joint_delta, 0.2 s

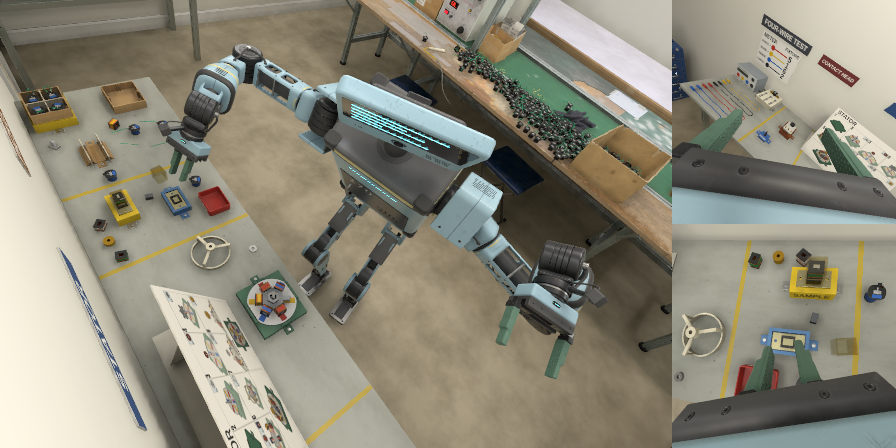R joints 138 94 -99 122 -100 69 26, 473 -460 120, 50 3 -86, 7 -100 0, 29. L joints 50 73 41 133 65 -93 -132, 426 478 388, 93 17 -32, 25 -94 22, 110. Torso joints 335. Base. Camera 879 191 968, -57 -20 -79, -59 77 23

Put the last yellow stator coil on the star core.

R509533510465482522525500 L505508499496505502503500 T496 B500500500
